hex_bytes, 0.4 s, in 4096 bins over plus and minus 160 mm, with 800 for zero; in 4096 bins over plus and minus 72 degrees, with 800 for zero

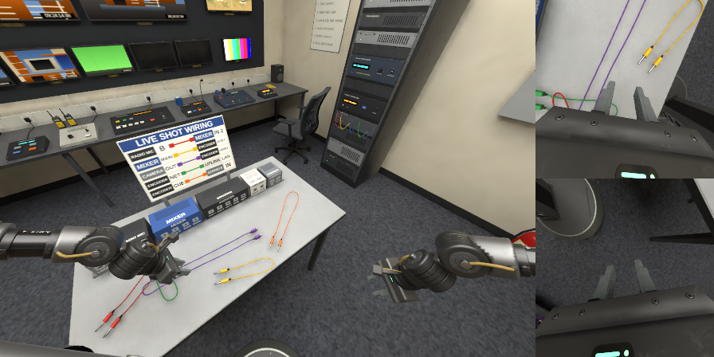R 361 666 207, -19 97 14, -8 -16 98, 34. L -301 667 264, 27 93 26, 70 0 -71, 34. Base. Camera 800, 0 67 74, 100 0 0

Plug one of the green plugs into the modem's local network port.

800800800800800800B07800800800800800800AFED287FF7FF
